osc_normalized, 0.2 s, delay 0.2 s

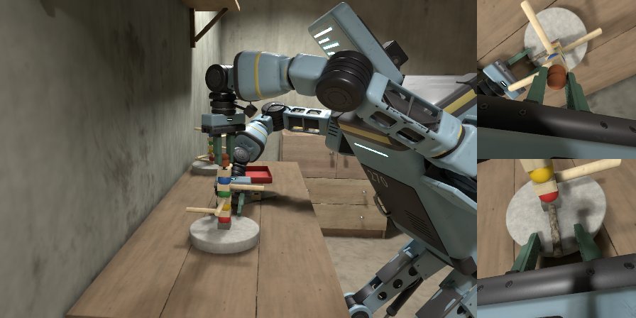R 554 -112 828, 26 80 -54, 95 -31 0, 53. L 578 -33 1007, 0 0 -100, 86 51 0, 28. Base. Camera 705 884 1225, -17 -96 -23, -98 18 0

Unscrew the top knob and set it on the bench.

[-0.019, -0.052, 0.115, -0.009, 0.002, -0.001, 0.03, -0.147, 0.129, -0.014, -0.008, 0.010, -0.409, 0.66, 0.000, 0.000, 0.000]
